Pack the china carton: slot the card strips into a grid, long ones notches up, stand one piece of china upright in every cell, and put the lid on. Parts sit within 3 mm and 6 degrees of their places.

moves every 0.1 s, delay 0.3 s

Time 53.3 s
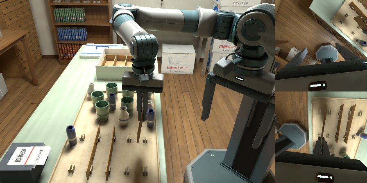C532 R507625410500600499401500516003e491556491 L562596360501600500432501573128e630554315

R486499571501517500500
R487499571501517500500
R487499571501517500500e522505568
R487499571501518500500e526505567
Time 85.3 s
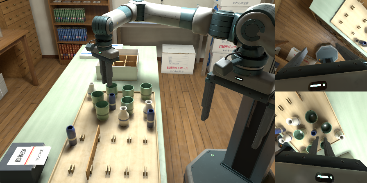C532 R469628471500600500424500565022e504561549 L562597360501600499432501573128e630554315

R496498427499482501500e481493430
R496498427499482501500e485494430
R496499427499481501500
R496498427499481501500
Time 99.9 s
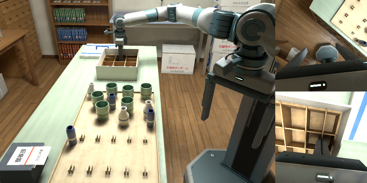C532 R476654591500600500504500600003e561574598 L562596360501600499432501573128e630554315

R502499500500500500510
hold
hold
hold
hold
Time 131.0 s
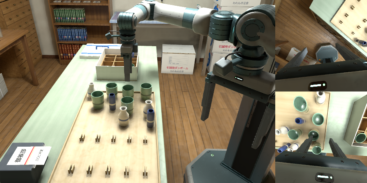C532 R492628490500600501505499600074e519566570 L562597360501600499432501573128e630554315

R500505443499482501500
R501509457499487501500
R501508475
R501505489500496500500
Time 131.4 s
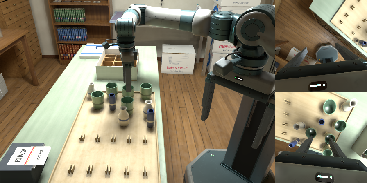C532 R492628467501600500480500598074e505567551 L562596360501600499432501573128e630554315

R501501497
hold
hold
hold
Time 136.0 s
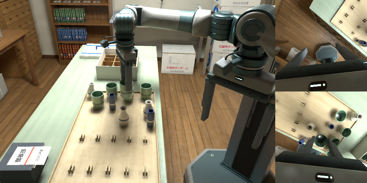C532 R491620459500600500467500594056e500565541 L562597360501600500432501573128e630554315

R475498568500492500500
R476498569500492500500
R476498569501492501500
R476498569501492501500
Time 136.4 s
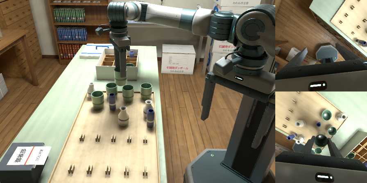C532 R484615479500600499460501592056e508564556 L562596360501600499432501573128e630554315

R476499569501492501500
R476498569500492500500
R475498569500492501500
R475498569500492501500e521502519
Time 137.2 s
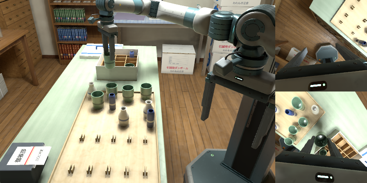C532 R466615523500600499444501583056e527564579 L562597360501600499432501573128e630554315

R485509545501495501500
R491509527
hold
hold
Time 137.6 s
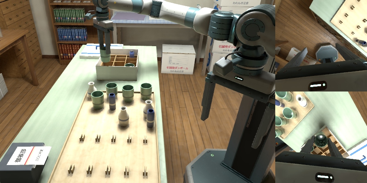C532 R458616544500600499438501578056e532565583 L562596360501600499432501573128e630554315

hold
R502498500500500500500
hold
hold
hold
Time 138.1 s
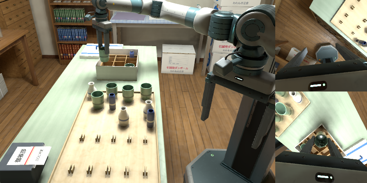C532 R456618549500600500436500577056e533565583 L562597360501600499432501573128e630554315

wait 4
R501498499
hold
hold
hold
R501507499
R501517499
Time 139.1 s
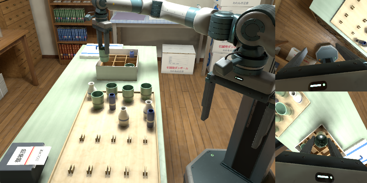C532 R456618549500600500436500577056e533565583 L562596360501600499432501573128e630554315

R502529499
R502536499
R502540499
R502540499
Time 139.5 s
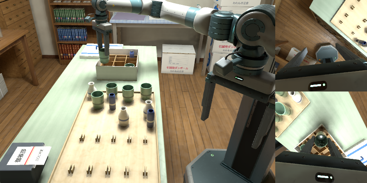C532 R456622548500600500436500577056e533565583 L562596360501600499432501573128e630554315

R502536500
R501529500
R501522500
R501515500
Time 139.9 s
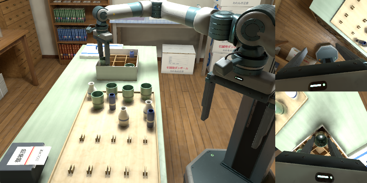C532 R456635548500600500436500577056e534565584 L562596360501600499432501573128e630554315

R502509500
hold
hold
hold
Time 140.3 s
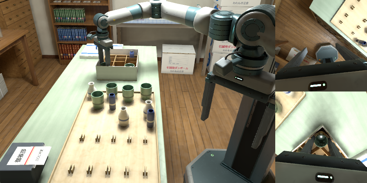C532 R456643548500600500436500577056e533565584 L562596360501600499432501573128e630554315

R501499500500500500514
R501499500500500500506
hold
hold
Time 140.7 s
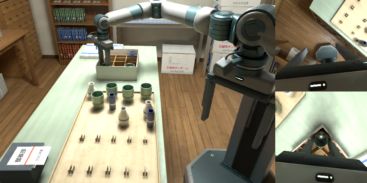C532 R456644548500600500436500577056e534565584 L562596360501600499432501573128e630554315

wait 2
R502490500e499503500
R501481500e499503500
R501468500e500502500
R501460497e497501498
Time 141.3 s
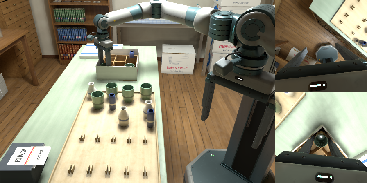C532 R456644548500600500436500577062e533565584 L562596360501600499432501573128e630554315

R502461481
R502469462500499500500
R502481445
R501490437500498499500
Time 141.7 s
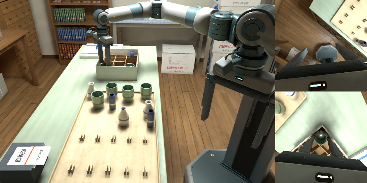C532 R456636548500600500436500577062e534566584 L562596360501600499432501573128e630554315

R501496433
R502498433
R502499433500499500500
R502498433500498500512
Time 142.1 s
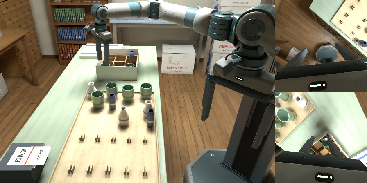C532 R456628534500600500435500576062e528566580 L562597360501600499432501573128e630554315

R501498433
R501499433499498500500
R502499433e468500460
R502499433499498500500e469499458
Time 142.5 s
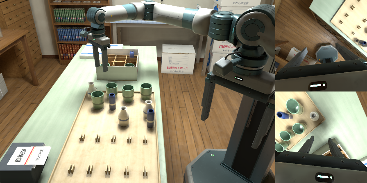C532 R457628512500600500434500575075e519566570 L562596360501600499432501573128e630554315

R502499433e469499455
R502501435e471501453
R501505445500499501500e476502459
R501509458e482502467
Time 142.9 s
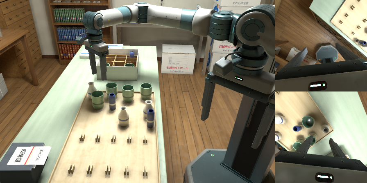C532 R457628490501600500433500574074e509566558 L562596360501600499432501573128e630554315

R502508475
hold
hold
hold
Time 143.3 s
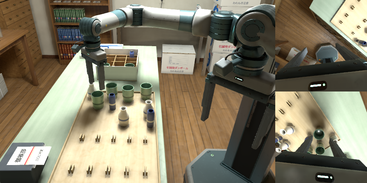C532 R457630471500600500432500573074e501566544 L562597360501600499432501573128e630554315

R501499500
hold
hold
hold
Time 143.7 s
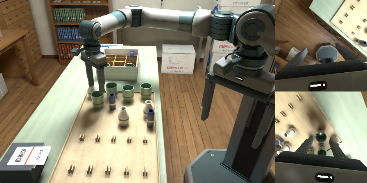C532 R457631468500600500432500573074e500566542 L562596360501600499432501573128e630554315

R501499501
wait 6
R502505500
R502512500
R502521500
R502526500
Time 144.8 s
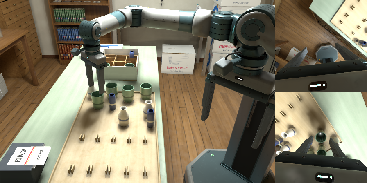C532 R457631469500600500432500573074e500567543 L562596360501600499432501573128e630554315

R502525500
R502521500
R502513500
hold
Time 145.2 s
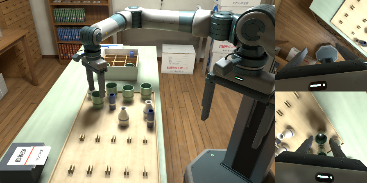C532 R457638469500600500432500573074e500568543 L562596360501600499432501573128e630554315

hold
R501499500
R501499500500500500474
hold
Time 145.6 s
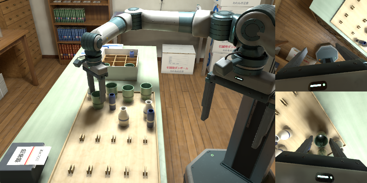C532 R457643469500600500432500573074e500570543 L562596360501600499432501573128e630554315

hold
hold
hold
hold
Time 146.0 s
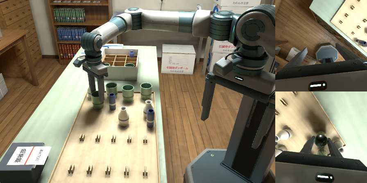C532 R457643469500600500432500573056e500570543 L562596360501600499432501573128e630554315

R501490499
R501482499
R501469499
R502462500
R502463500
R502470501
R501482500
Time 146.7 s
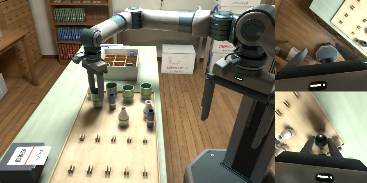C532 R457638469500600500432500573056e500569542 L562597360501600499432501573128e630554315

R501491500
hold
hold
R502493500
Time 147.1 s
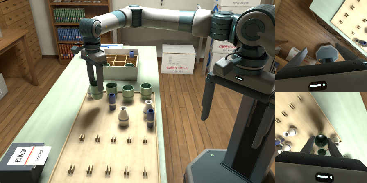C532 R457629469500600500432500573056e500567543 L562596360501600499432501573128e630554315

R502487500
R501478500
R502472503
R505467516500499500500
R509467534
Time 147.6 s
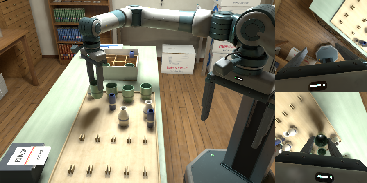C532 R457628469500600500432500573056e500566542 L562596360501600499432501573128e630554315

R513475551500498500500
R515485562500498500500
R516494566500498500500
R516497567500498500500
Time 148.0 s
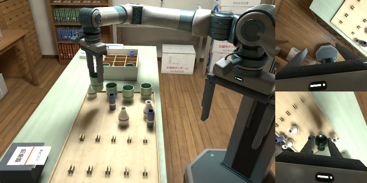C532 R458619472500600500431500573056e502564545 L562597360501600500432501573128e630554315

R517498566501497499500
R517498566
R517498567501498500500
R517498567500498500500e540504540
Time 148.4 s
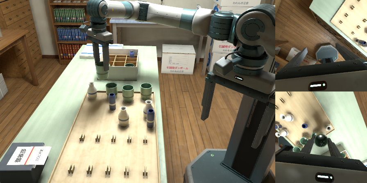C532 R462615493499600499430500571056e511564562 L562596360501600499432501573128e630554315

R517498567500497500500e541505537
R517498567e540506534
R516499567501498500500e540506530
R516501565501498500500e540506526
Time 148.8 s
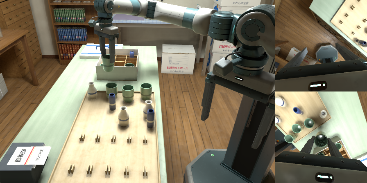C532 R467615515500600500428500569056e524565576 L562597360501600500432501573128e630554315

R514506555e534506521
R511509542500498500500
R507508525
R504504512
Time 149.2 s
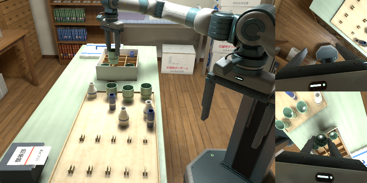C532 R472615537500600500426500567056e538567587 L562596360501600500432501573128e630555315

hold
hold
hold
hold
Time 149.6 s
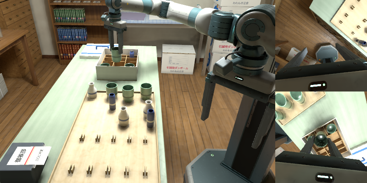C532 R474618548500600500425500566056e545568591 L562596360501600499432501573128e630555315

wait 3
R502508500
R502518500
R502530500
R502536500
R502540500e501502500
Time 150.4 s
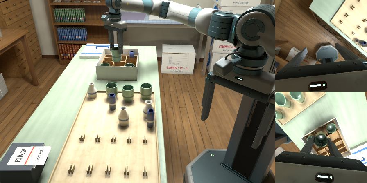C532 R474619548500600500425500566056e546568591 L562596360501600499432501573128e630554315

R502540500e501504500
R501535500
R501529500
R501522500
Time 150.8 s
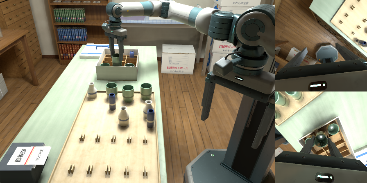C532 R474630548500600500425500566056e547568592 L562596360501600499432501573128e630554315

R502516500
R502509500
hold
hold
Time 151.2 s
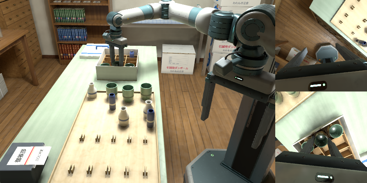C532 R474641548500600500425500566056e547569592 L562596360501600499432501573128e630554315

hold
hold
R501499500500500500514
R501499500500500500505
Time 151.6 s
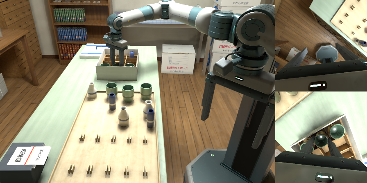C532 R474644548500600500425500566056e547569592 L562596360501600499432501573128e630554315

hold
hold
hold
hold
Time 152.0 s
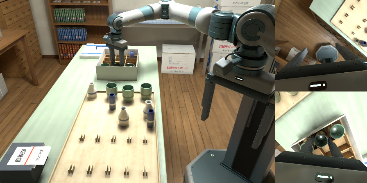C532 R474644548500600500425500566061e547569592 L562597360501600499432501573128e630554315

R501491500
R501482500
R501468500
R502460496e498501499
R504461479
R507468459
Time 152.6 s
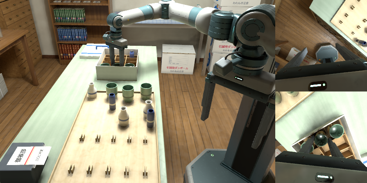C532 R474641548500600500425500566061e547568592 L562596360501600499432501573128e630554315

R509480441
R510490432
R510496429
R510499428
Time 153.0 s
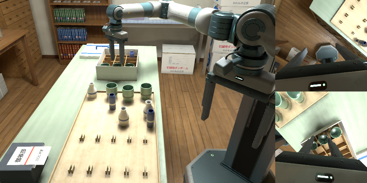C532 R475629541499600500425500566061e545568591 L562596360501600499432501573128e630554315

R510499428
R511499428499500500483
R511499428
R511499428
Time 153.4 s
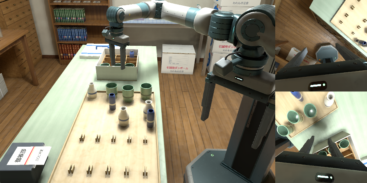C532 R478628518500600501425499566061e534567584 L562597360501600499432501573128e630554315

R511499428
R511499428e457496449 Le498501501
R511498428e459495446
R510498428e460495442
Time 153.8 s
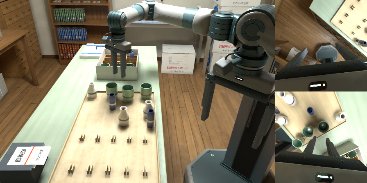C532 R481628494500600500425500566044e521566572 L562596360501600499432501573128e630554315

R510498428e463496440
R510499428e465497435
R511499428e469495434
R511501430
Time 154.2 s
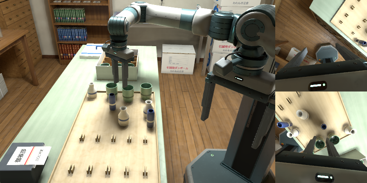C532 R485628471500600500425500566044e507565556 L562597360501600499432501573128e630555315

R510505440
R507509453
R505509472
hold
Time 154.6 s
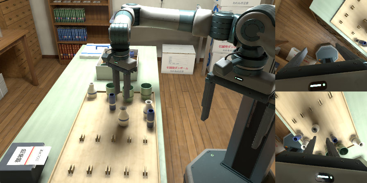C532 R488629448500600500425500566044e497563535 L562597360501600499432501573128e630555315

hold
hold
R501499500500500500500
hold
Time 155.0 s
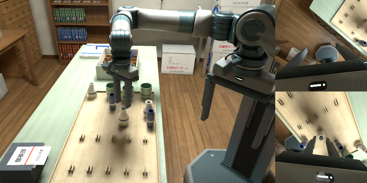C532 R489631438500600500425500566044e494564524 L562597360501600499432501573128e629555315

hold
hold
R502498500
hold
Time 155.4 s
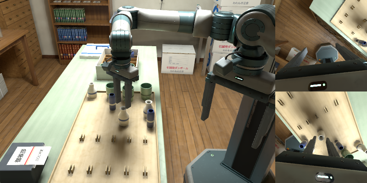C532 R489631438500600500425500566044e494564523 L562596360501600499432501573128e629555315

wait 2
R501508500
R501517500
R501525500
R502526500
R502518500
hold
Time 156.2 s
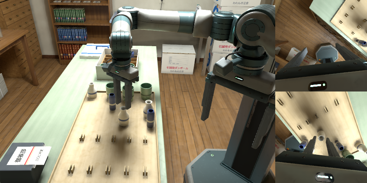C532 R489633438500600500425500566044e493565523 L562596360501600499432501573128e629555315

hold
hold
R501499500500500500474
hold
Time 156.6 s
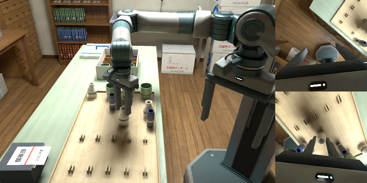C532 R489640438500600500425500566044e493568523 L562597360501600499432501573128e629555315

hold
hold
hold
hold
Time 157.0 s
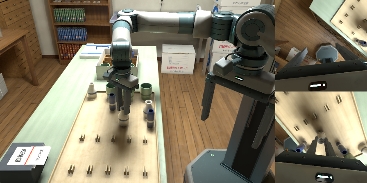C532 R489641438500600500425500566029e493568523 L562596360501600499432501573128e629555315

R501491500
R501482500
R502470500
R502462500
R502464500
R502471500
R501482500
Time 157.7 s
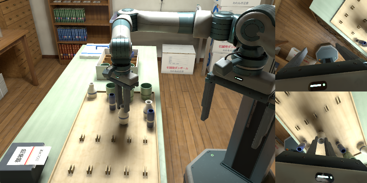C532 R489637438500600500425500566028e493567523 L562597360501600499432501573128e629555315

hold
hold
hold
hold
